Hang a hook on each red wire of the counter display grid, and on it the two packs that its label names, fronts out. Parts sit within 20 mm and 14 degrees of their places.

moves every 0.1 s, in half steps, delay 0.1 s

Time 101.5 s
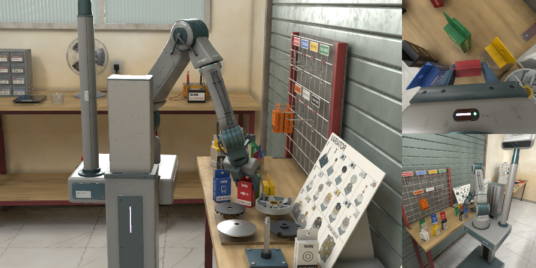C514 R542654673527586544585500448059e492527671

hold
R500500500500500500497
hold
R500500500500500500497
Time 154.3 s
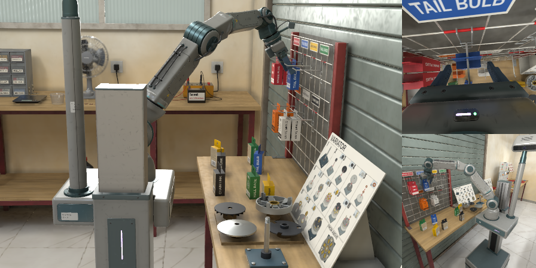C514 R584566757552585503507499400086e497527687

R446518498500502500500e464472481
R457548502499504502500e476482490
R464574506499508502500e486490497
R468594508499512502500
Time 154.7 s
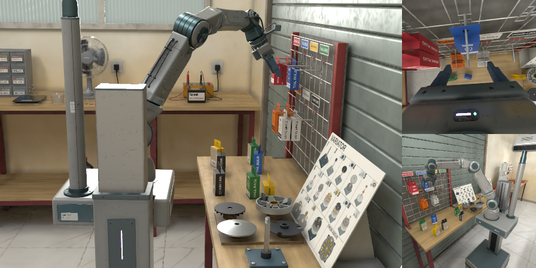C514 R573572757552585502505499400086e492523684

R470604506499514502482
R472608507499518502500
R476608508502522501500
R480610510502522501500e520524533
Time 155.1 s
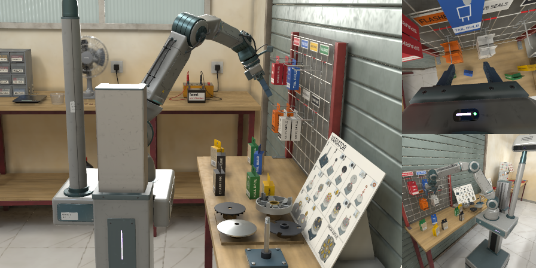C514 R567594758551586496493499400068e492525689

R482610509499522502500e528530535
R485610507499522502500e528536540
R488608511501518503500
R491602507502514501500
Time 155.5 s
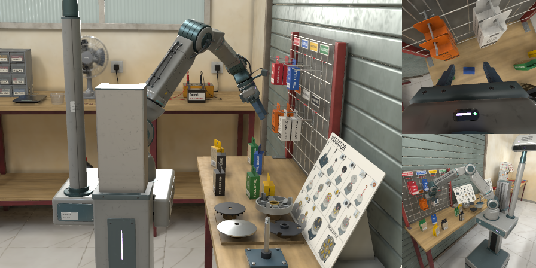C514 R564618760549586488477499403068e498532697

R495590507500508500500
R496568505500504500500
R497546501
R499522497
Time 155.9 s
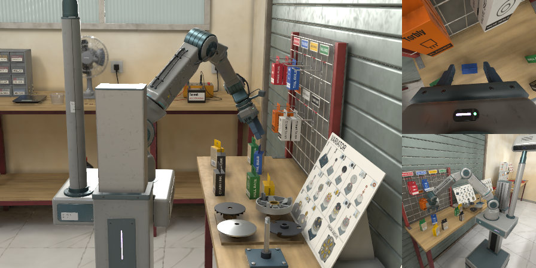C514 R563635762548587486472500404068e501538704

R500508500
hold
R500500500
hold
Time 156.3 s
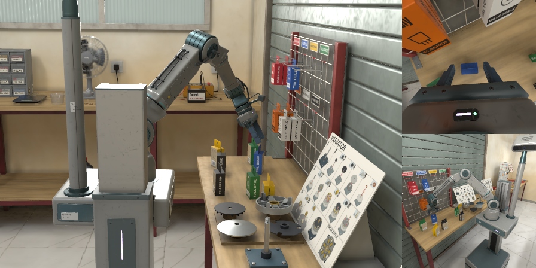C514 R562637762548587486472500404068e501538704

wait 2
R499522502498500499500e511512506
R501546504499498497500e516522516
R501564503e515530522
R500566500498500499497e513532524
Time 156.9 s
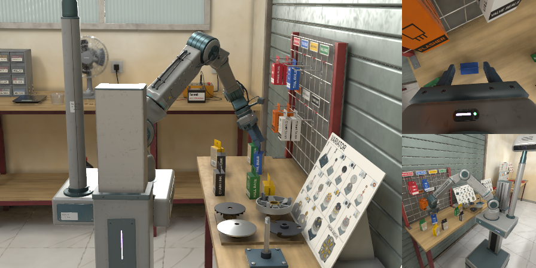C514 R563643762549586486473499404068e503542707

R498558499500500500500e512530521
R502544501500500500497e510522514
R500524500
R500508500500500500497
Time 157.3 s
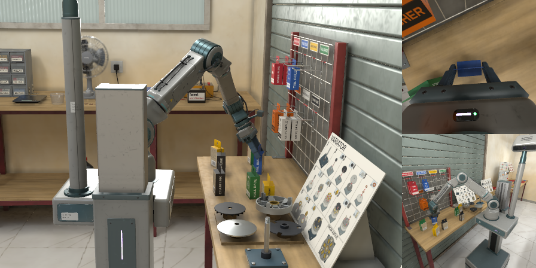C514 R563654762549586485473499404063e505547710

hold
R501498498500500500497
hold
R500500500500500500497
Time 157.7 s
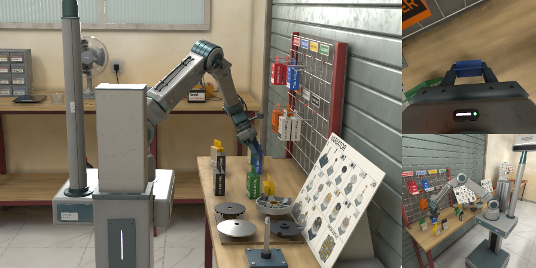C514 R563654762549586485473499404057e505547710

hold
R500500500500500500497
hold
hold
R500500500500500500497
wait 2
R500478500
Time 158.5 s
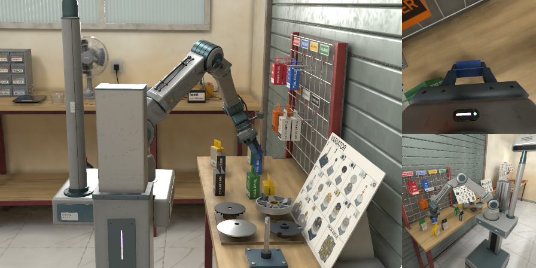C514 R563654762549586485473499404053e505547710

R500454500
R498428499
R498410499500498500500
R501398498e479456463
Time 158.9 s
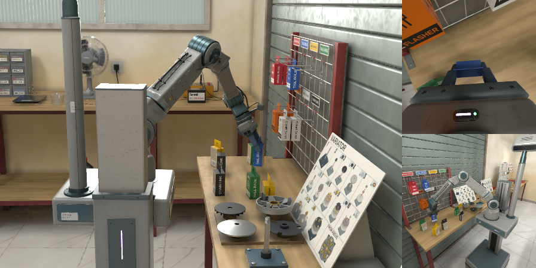C514 R563641762549586486473499404053e502540706

R503392497500496500500e480458461
R503392497500496500500e477460462
R503392497500494500500e475462464
R505392493500490500500e475464464
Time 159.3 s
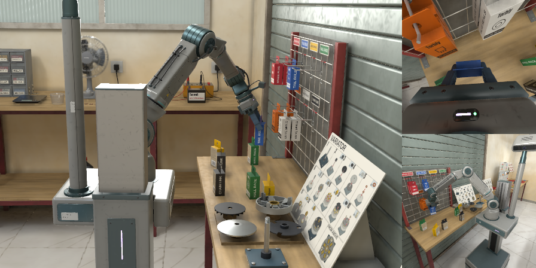C514 R563618761550586487476499403053e497532698

R507392492500486500500e475466462
R507394492500484500500e477470464
R508394490500484500500e478472467
R508394490500482500500e480476467
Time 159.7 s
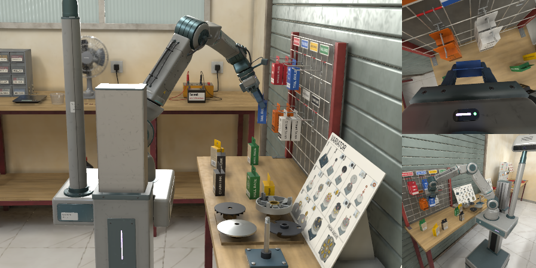C514 R565595760551586493487499401053e492525690

R511394487500482500500
R511394487500482500500
R510398489500482500500
R512412489498484499500
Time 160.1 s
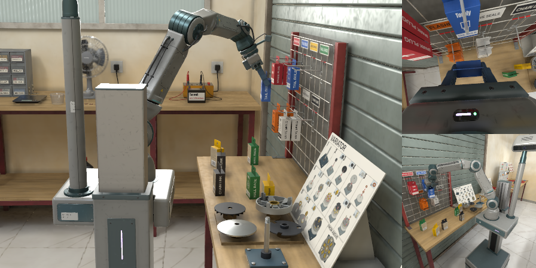C514 R567573757551586500501499400053e488521684

R514428490498488499500
R519456494500492500500
R522480497
R515496499
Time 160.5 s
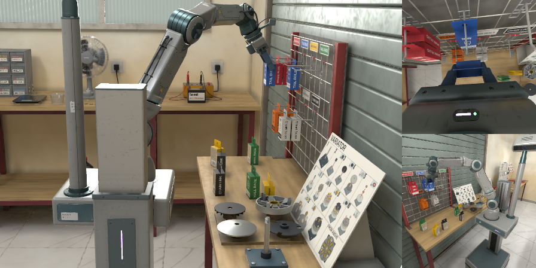C514 R570563755551586503507499400053e489521684

R506498502500500500500
hold
R500500500
hold
